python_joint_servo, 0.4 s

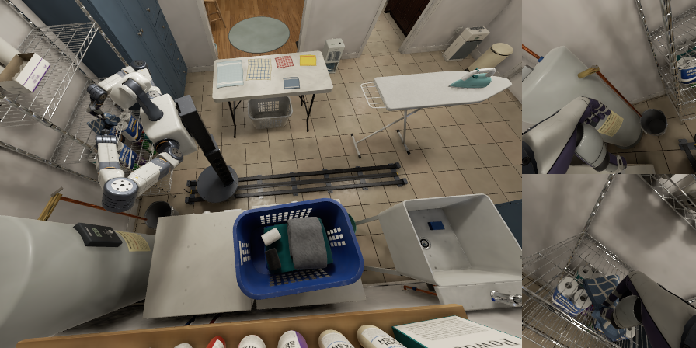R joints 121 90 -110 127 62 -74 60, 477 -408 1094, 11 0 -99, 94 -33 10, 0, tips 15 36 125, 17 52 126, 6 45 63, -10 43 56, -22 42 51. L joints 151 46 -111 141 98 -76 90, 363 133 1188, 1 0 -100, -100 0 -1, 80, tips 15 1 124, 21 -94 126, 4 -95 126, -12 -95 121, -27 -94 108. Torso joints 718. Base. Camera -201 845 2010, -14 -38 -92, -90 42 -4
right.servo_j([2.112, 1.564, -1.912, 2.214, 1.078, -1.292, 1.042])
right.gripper.move(0.000)
right.move_thumb(0.015, 0.036, 0.125)
right.move_index(0.017, 0.052, 0.126)
right.move_middle(0.006, 0.045, 0.063)
right.move_ring(-0.010, 0.043, 0.056)
right.move_little(-0.022, 0.042, 0.051)
left.servo_j([2.638, 0.811, -1.937, 2.455, 1.711, -1.320, 1.572])
left.gripper.move(0.080)
left.move_thumb(0.015, 0.001, 0.124)
left.move_index(0.021, -0.094, 0.126)
left.move_middle(0.004, -0.095, 0.126)
left.move_ring(-0.012, -0.095, 0.121)
left.move_little(-0.027, -0.094, 0.108)
torso.move(0.718)
base.move(0.000, 0.000, 0.000)

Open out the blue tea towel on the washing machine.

right.servo_j([2.266, 1.470, -1.876, 2.481, 1.137, -1.590, 1.437])
right.move_thumb(0.019, 0.068, 0.110)
right.move_index(0.023, 0.021, 0.109)
right.move_little(-0.021, 0.041, 0.051)
left.servo_j([2.637, 0.811, -1.940, 2.458, 1.706, -1.318, 1.575])
left.gripper.move(0.081)
left.move_thumb(0.015, 0.002, 0.124)
left.move_index(0.021, -0.095, 0.126)
left.move_ring(-0.012, -0.095, 0.122)
left.move_little(-0.028, -0.095, 0.107)
torso.move(0.719)
